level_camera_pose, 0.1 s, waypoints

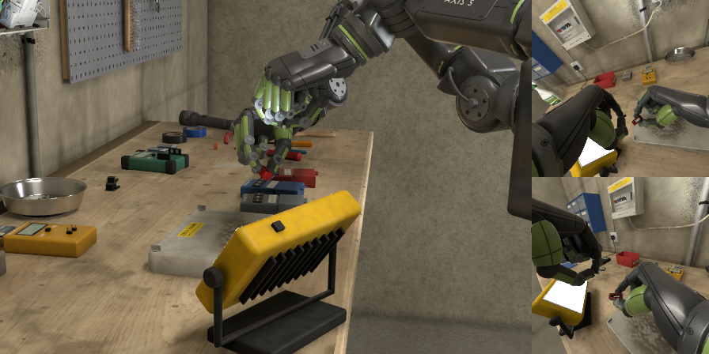R 0 246 1022, 0 62 -78, -94 -27 -21, 0, tips 12 35 124, 17 55 126, 6 45 63, -10 43 56, -22 42 51. L 22 188 996, -21 96 19, 96 16 24, 0, tips 19 -38 107, 19 -52 109, 7 -45 63, -10 -43 56, -22 -42 51. Camera 397, 0 25 97, 100 -2 0
R500561506500562422406473479000t500500500i500500500m500500500r500500500l500500500 L506547499479596519596516524000t500500500i500500500m500500500r500500500l500500500

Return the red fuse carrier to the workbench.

R500561506499562422406472479000t511535483i507466481r500499500 L505547499478596519596517524000t503480486i505519483
